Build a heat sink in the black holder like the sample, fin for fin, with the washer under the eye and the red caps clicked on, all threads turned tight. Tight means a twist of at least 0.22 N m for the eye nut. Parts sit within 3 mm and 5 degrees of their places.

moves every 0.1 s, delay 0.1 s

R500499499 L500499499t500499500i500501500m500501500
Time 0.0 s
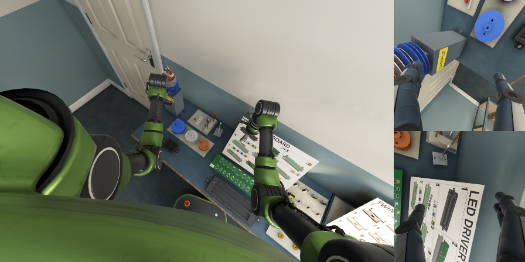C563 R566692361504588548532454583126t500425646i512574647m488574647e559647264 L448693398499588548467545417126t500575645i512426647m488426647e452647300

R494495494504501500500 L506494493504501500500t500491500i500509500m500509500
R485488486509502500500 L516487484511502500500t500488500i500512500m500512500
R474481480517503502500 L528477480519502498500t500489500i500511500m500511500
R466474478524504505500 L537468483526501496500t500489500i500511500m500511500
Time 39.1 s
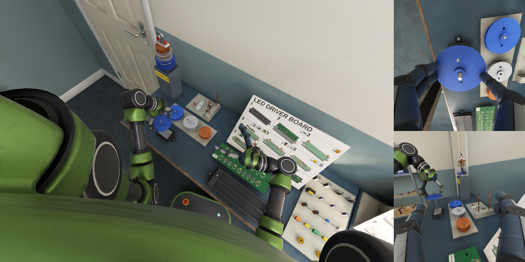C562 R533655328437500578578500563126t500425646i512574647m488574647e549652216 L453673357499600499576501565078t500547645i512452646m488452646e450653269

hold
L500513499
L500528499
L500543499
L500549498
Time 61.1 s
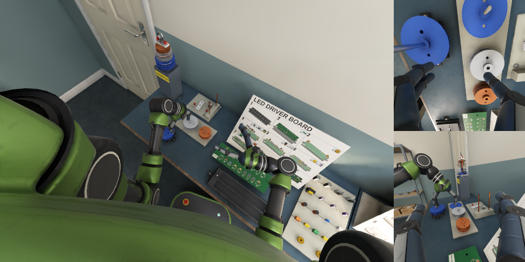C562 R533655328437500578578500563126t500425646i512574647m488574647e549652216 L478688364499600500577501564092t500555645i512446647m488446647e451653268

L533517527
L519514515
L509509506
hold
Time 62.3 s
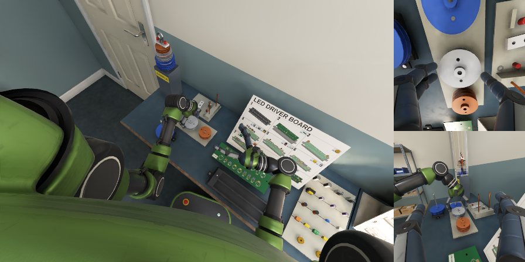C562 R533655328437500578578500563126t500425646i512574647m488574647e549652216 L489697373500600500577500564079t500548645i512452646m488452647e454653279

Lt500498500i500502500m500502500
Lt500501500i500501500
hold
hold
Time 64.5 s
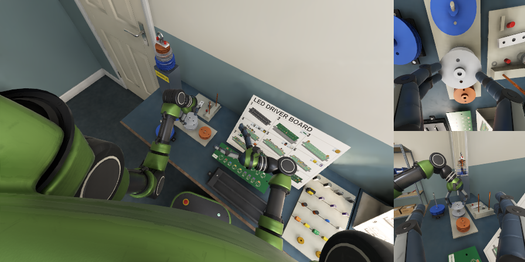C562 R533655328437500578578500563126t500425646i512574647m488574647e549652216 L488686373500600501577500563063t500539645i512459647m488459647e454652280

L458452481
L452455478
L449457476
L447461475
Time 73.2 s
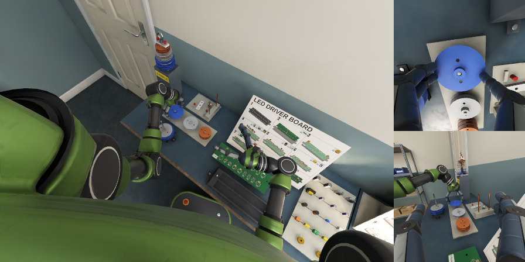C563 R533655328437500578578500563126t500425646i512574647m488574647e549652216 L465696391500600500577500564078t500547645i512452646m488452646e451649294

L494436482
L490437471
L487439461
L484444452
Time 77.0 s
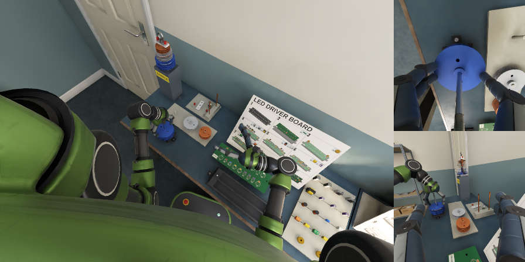C562 R533655328437500578578500563126t500425646i512574647m488574647e549652216 L454691358499600501576500564078t500547645i512452646m488452646e451653262

hold
Lt500492500i500507500m500507500
Lt500499501i500502501m500502501
Lt500506500i500496500m500496500
Lt500508500i500494500m500494500
Lt500509500i500493500m500493500
Lt500507500i500496500m500494500
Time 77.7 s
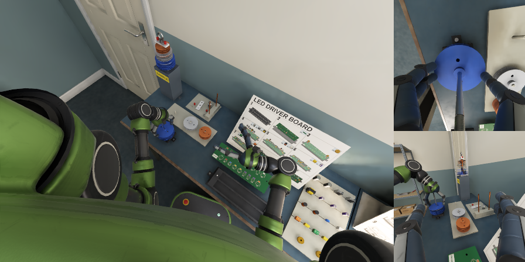C562 R533655328437500578578500563126t500425646i512574647m488574647e549652216 L454691358499600501576500564085t500551646i512449647m488450647e451653262

Li500499500m500498500
Lt500500499m500501500
Lt500498500m500501500
hold
L503495497
L509487493
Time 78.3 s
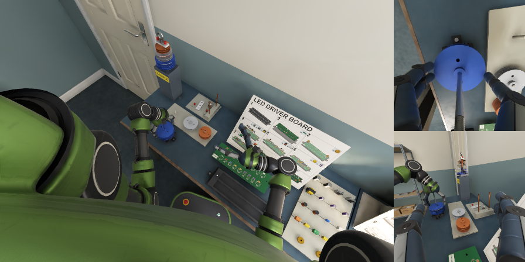C562 R533655328437500578578500563126t500425646i512574647m488574647e549652216 L454691358499600501576500564093t500555646i512446647m488446647e451653262

L521481489
L536479486
L547483495
L553489512
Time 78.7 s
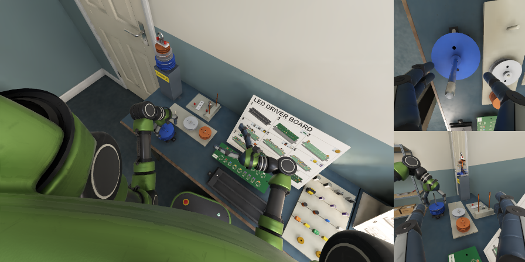C562 R533655328437500578578500563126t500425646i512574647m488574647e549652216 L461686355499600501576500564092t500555646i512446647m488446647e451653260

L554496528
L553501539499501499500
L551509541
L546519539
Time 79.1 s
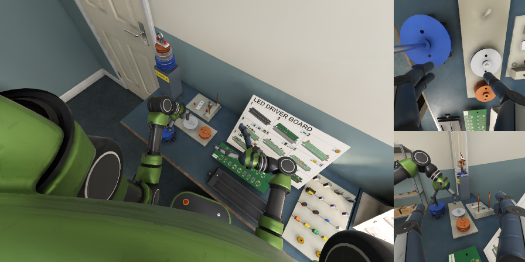C562 R533655328437500578578500563126t500425646i512574647m488574647e549652216 L477685363499600500577501564092t500555646i512446647m488446647e451653268

L537526530
L525530520
L514525510
L506516504
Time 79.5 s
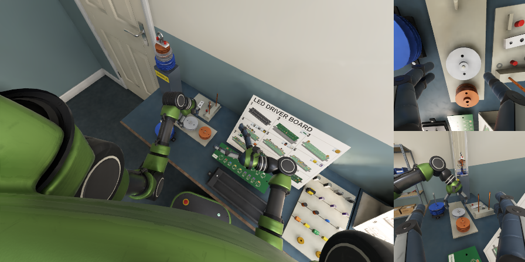C562 R533655328437500578578500563126t500425646i512574647m488574647e549652216 L488692372499600499577501564092t500555646i512446647m488446647e453653279

L502508501
hold
hold
hold
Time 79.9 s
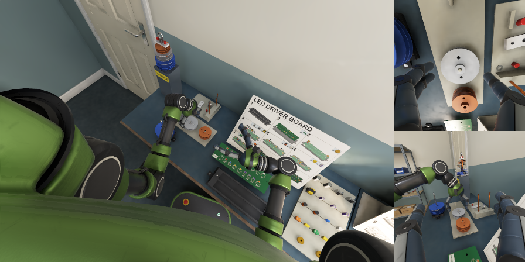C562 R533655328437500578578500563126t500425646i512574647m488574647e549652216 L489696373500600500577500564092t500555646i512446647m488446647e454653279

hold
L500505499t500495500i500505500m500505500
L500510499
L500513499i500505500m500505500
L500512499t500495500i500505500m500505500
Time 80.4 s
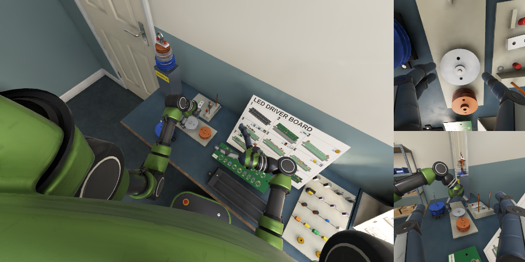C562 R533655328437500578578500563126t500425646i512574647m488574647e549652216 L489697373500600500577500564084t500551646i512450647m488449647e454653279

Lt500497500i500502500m500502500
L500504500i500503500m500503500
Lt500497500i500503500m500503500
Lt500499500i500501500m500501500
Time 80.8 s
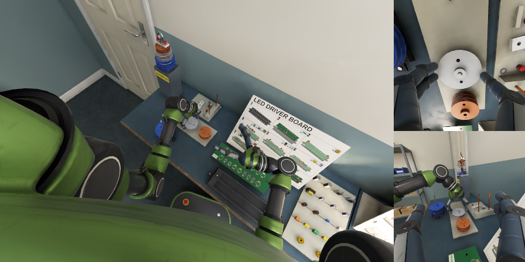C562 R533655328437500578578500563126t500425646i512574647m488574647e549652216 L489700373500600500577500564078t500548646i512453647m488453647e454653279

Lt500496500i500502500m500502500
Lt500494500i500504500m500504500
hold
Lt500494500i500506500m500505500
Lt500495500i500506500m500506500
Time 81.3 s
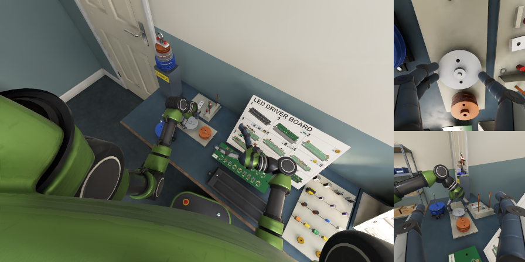C562 R533655328437500578578500563126t500425646i512574647m488574647e549652216 L489700374500600500577500564073t500544646i512454647m488454647e454653279

Lt500495500i500507500m500506500
Lt500495500i500507500m500507500
Lt500494500i500507500m500507500
Lt500493499i500507500m500507500
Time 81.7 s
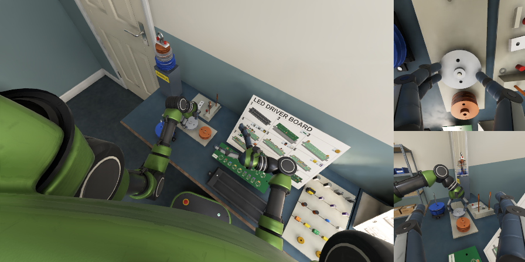C562 R533655328437500578578500563126t500425646i512574647m488574647e549652216 L489700374500600500577500564063t500540645i512459647m488459646e454653279

Lt500492499
Li500507499m500507499
hold
L500499499
L500487499
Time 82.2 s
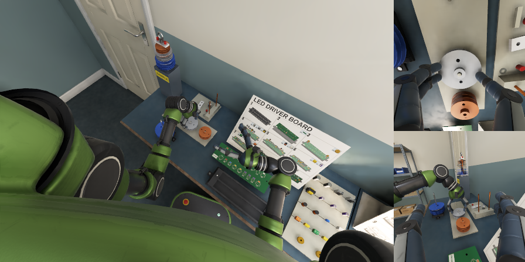C562 R533655328437500578578500563126t500425646i512574647m488574647e549652216 L489700374500600500577500564063t500539645i512459647m488459646e454653279

L499473499
L498457498
L495448496
L484446491
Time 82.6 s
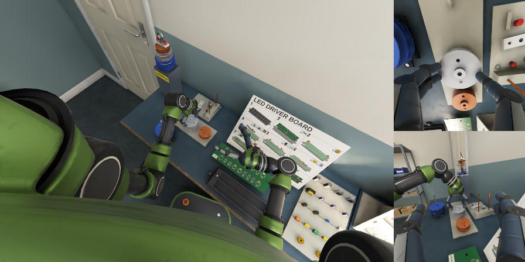C562 R533655328437500578578500563126t500425646i512574647m488574647e549652216 L489692373500600500577500564063t500539645i512459646m488459646e454653279

L471448487
L459451482
L452454478
L448456476499499501500
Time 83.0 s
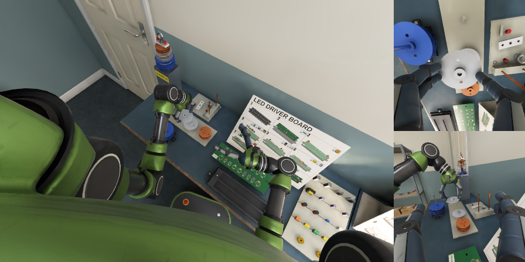C562 R533655328437500578578500563126t500425646i512574647m488574647e549652216 L480676370500600501577499564063t500539645i512459646m488459646e453653279

L446459475
L444466475
L445477475
L455493479
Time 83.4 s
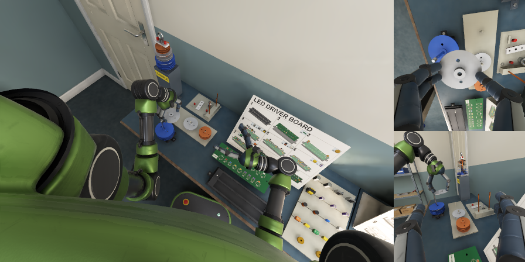C562 R533655328437500578578500563126t500425646i512574647m488574647e549652216 L464664362500600500576500565063t500539645i512459646m488459646e451653277

L468506484
L482510490
L491508495500500501500
hold
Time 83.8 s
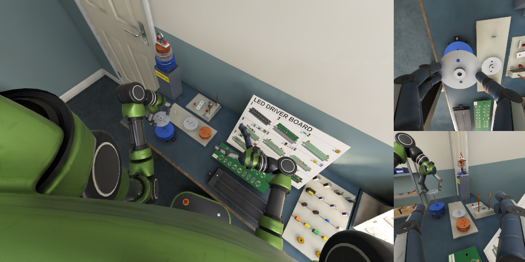C562 R533655328437500578578500563126t500425646i512574647m488574647e549652216 L454665358500600500576500565063t500539645i512459646m488459646e450653273

hold
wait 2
L500501499
L500503499
L500506499
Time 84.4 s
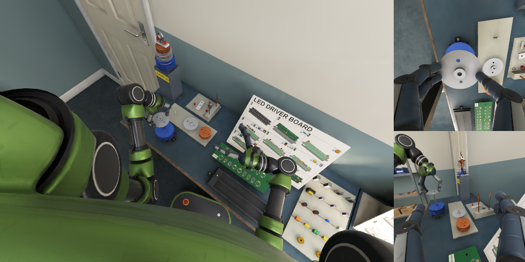C562 R533655328437500578578500563126t500425646i512574647m488574647e549652216 L454666358499600500576501565063t500539645i512459646m488459646e450653272

L500509499
L500516499
L500521499
L500519499
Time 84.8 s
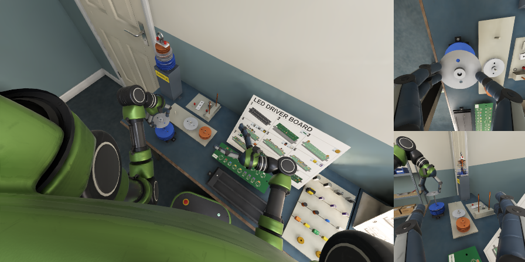C562 R533655328437500578578500563126t500425646i512574647m488574647e549652216 L454668358499600500576501565063t500539645i512459646m488459646e450653271

L500512498
hold
hold
hold
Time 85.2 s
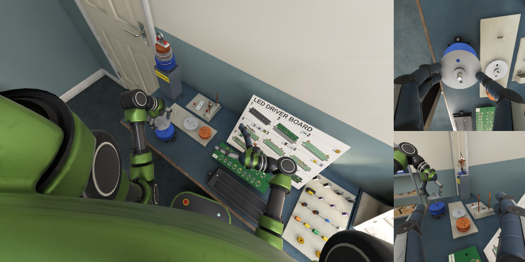C562 R533655328437500578578500563126t500425646i512574647m488574647e549652216 L454673358499600500576501565063t500539645i512459646m488459646e451653269

hold
L500511499
L500523499
L500535499
L500539499
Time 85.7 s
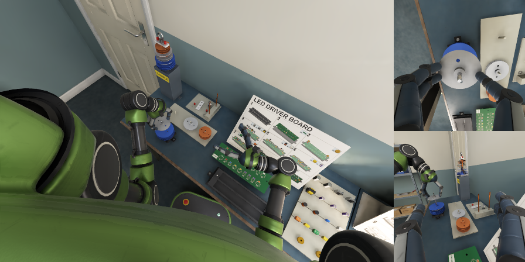C562 R533655328437500578578500563126t500425646i512574647m488574647e549652216 L454676358499600500576501565063t500539645i512459646m488459646e451653267

L500534499
L500526499
L500515499
hold
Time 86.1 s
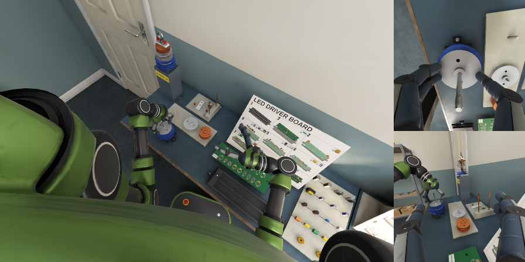C562 R533655328437500578578500563126t500425646i512574647m488574647e549652216 L454687358499600500576501565063t500539645i512459646m488459646e451653264

hold
hold
L500500499
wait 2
Lt500496500i500504500m500504500
Lt500503500i500499500m500499500
Lt500507500i500495500m500495500
Lt500508500i500494500m500494500
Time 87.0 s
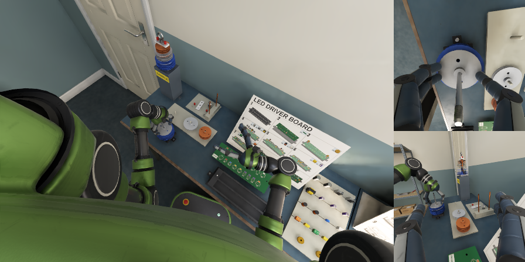C562 R533655328437500578578500563126t500425646i512574647m488574647e549652216 L454689358499600500576501565063t500540645i512459647m488459646e451653263

Lt500508500i500494500m500494500
Lt500506500
Li500499500m500499500
Lt500501500i500501500
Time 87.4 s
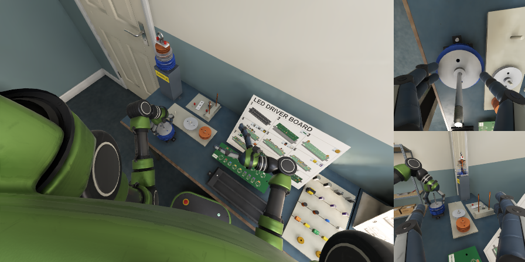C562 R533655328437500578578500563126t500425646i512574647m488574647e549652216 L454689358499600500576501565078t500548645i512453647m488454646e451653263

Lt500498500i500501500m500501500
L501497498
L506491494
L514483491t500497500i500503500m500502500
L529480489t500499500i500501500m500500501
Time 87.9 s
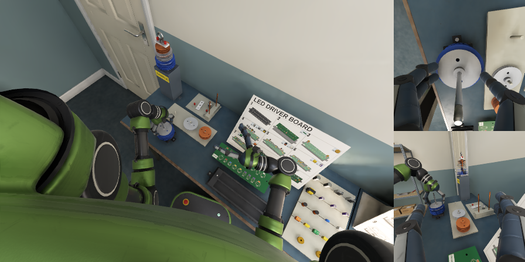C562 R533655328437500578578500563126t500425646i512574647m488574647e549652216 L454688357499600500576501565077t500548645i512454647m488454646e451653263

L543481491m500499500
L552489504i500499500m500499500
L554498519500500499500
L553506533
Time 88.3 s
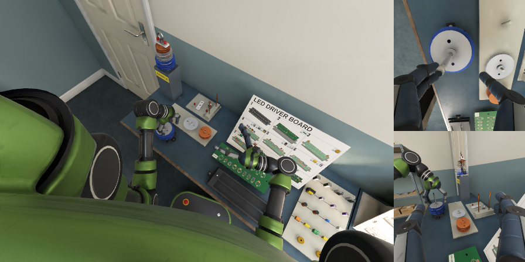C562 R533655328437500578578500563126t500425646i512574647m488574647e549652216 L465683356498600500576501565075t500547645i512455647m488454647e451653262

L551513539500501498500
L548521539
L542527535
L531530525
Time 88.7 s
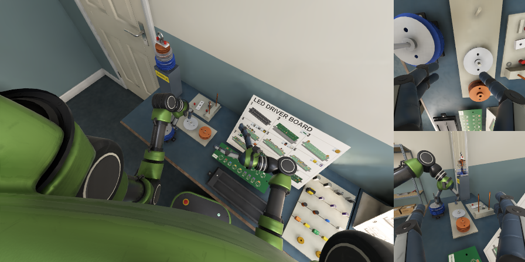C562 R533655328437500578578500563126t500425646i512574647m488574647e549652216 L480686366499600499577501564076t500547645i512454647m488454647e452653273

L520529516
L510521508
L504512503
hold
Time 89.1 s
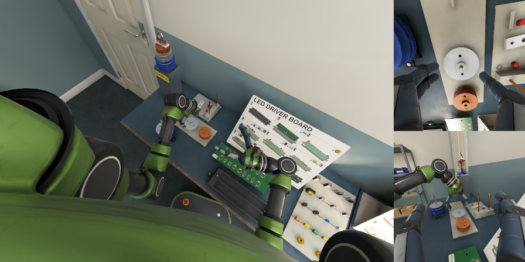C562 R533655328437500578578500563126t500425646i512574647m488574647e549652216 L488695373500600499577501564076t500547645i512454647m488454647e454653279

hold
hold
hold
L500507499
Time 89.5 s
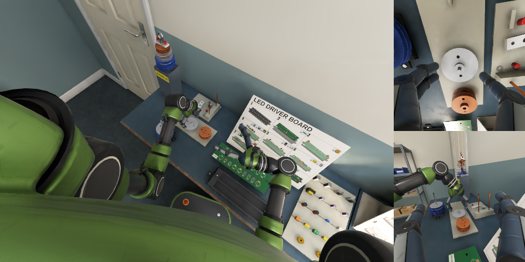C562 R533655328437500578578500563126t500425646i512574647m488574647e549652216 L489696373500600500577500564076t500547645i512454647m488454647e454653279

L500515499
L499519499
L499517499
L499511499
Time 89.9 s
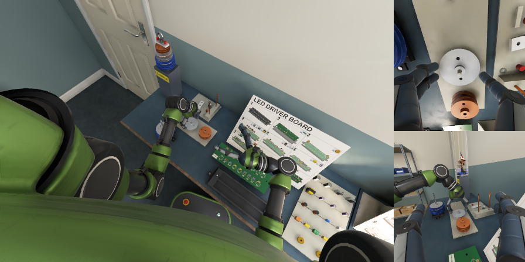C562 R533655328437500578578500563126t500425646i512574647m488574647e549652216 L489700373500600500577500564076t500547645i512454647m488454647e454653279

hold
hold
hold
Lt500496500m500504500
Lt500488500m500512500
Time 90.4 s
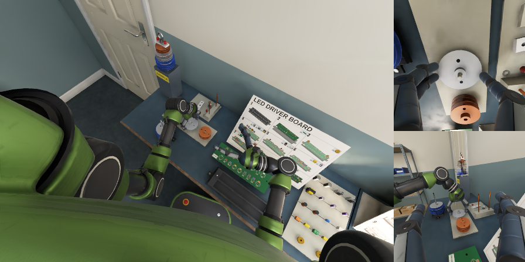C562 R533655328437500578578500563126t500425646i512574647m488574647e549652216 L489702373500600500577500564076t500547645i512454646m488454647e454653279

hold
Lt500499500i500503500m500501500
L500501499t500496500i500509500m500504500
Li500509500
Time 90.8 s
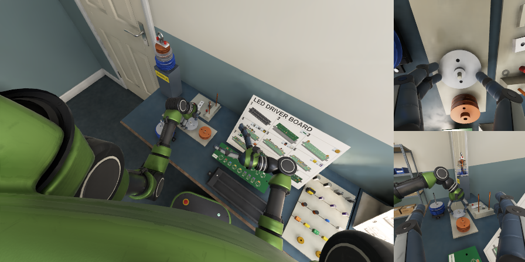C562 R533655328437500578578500563126t500425646i512574647m488574647e549652216 L489702374500600500577500564066t500540645i512455646m488459647e454653279

Lt500494500i500507500m500505500
Lt500493499i500506500
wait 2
L500499499
L500487499
L500472499
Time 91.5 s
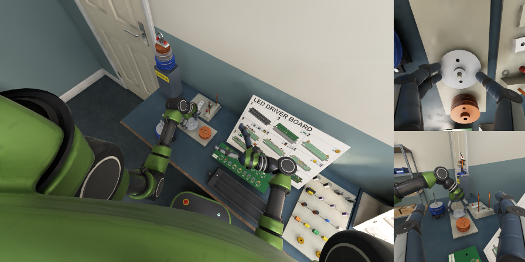C562 R533655328437500578578500563126t500425646i512574647m488574647e549652216 L489702374500600500577500564064t500540645i512459647m488459647e454653279

L499456499
L497446498
L487444493
L475444488
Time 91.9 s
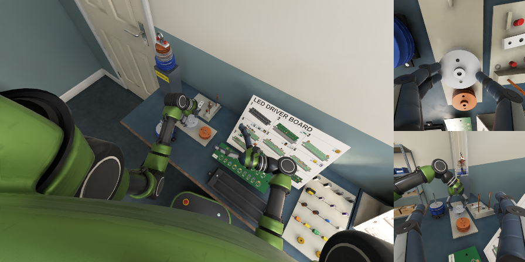C562 R533655328437500578578500563126t500425646i512574647m488574647e549652216 L489692373500600500577500564064t500539645i512459647m488459647e454652280

L462448482
L453450479
L447453476
L444457475
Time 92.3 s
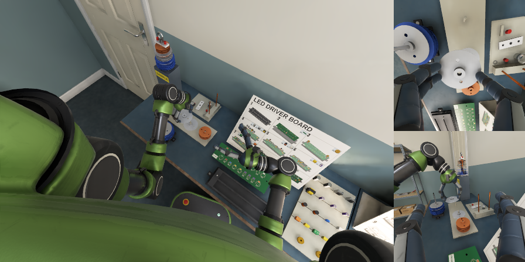C562 R533655328437500578578500563126t500425646i512574647m488574647e549652216 L479675369500600501577499564063t500539645i512459647m488459647e453653279

L442464473
L443474473
L452491478
L465505483
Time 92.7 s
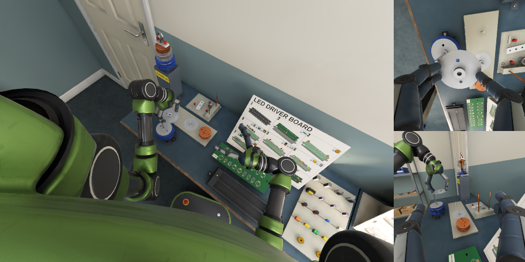C562 R533655328437500578578500563126t500425646i512574647m488574647e549652216 L463664362501600501577499564063t500539645i512459647m488459647e450653276

L480510490
L491508495500500501500
hold
L499501499
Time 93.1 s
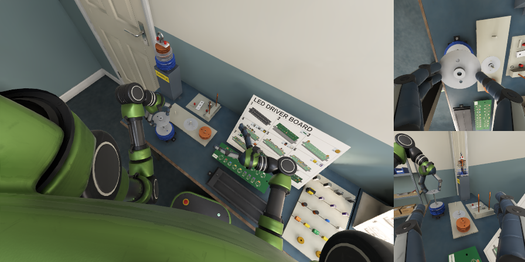C562 R533655328437500578578500563126t500425646i512574647m488574647e549652216 L454665358500600500577500564063t500539645i512459647m488459647e450653273

hold
hold
L499501498
L499503498501500501500
L499506498
